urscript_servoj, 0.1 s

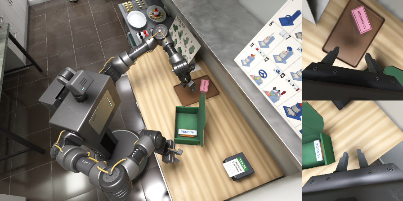R joints 115 13 -111 106 -64 -10 -10, 587 -72 153, 47 10 -88, 21 -98 0, 29. L joints 121 45 -128 107 -78 -3 24, 539 436 129, 20 30 -93, 84 -54 1, 80. Torso joints 697. Base. Camera 629 -353 1183, -25 48 -84, 94 33 -9
servoj([1.9988, 0.2291, -1.9393, 1.8505, -1.1180, -0.1661, -0.1697]) # right
rq_move(189) # right
servoj([2.1188, 0.7792, -2.2335, 1.8686, -1.3617, -0.0494, 0.4213]) # left
rq_move(69) # left
set_torso([0.697])
set_base([0.000, 0.000, 0.0000])

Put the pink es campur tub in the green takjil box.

servoj([2.1130, 0.7775, -2.2353, 1.8326, -1.3607, -0.0397, 0.4143]) # left
set_base([0.000, 0.000, -0.0004])
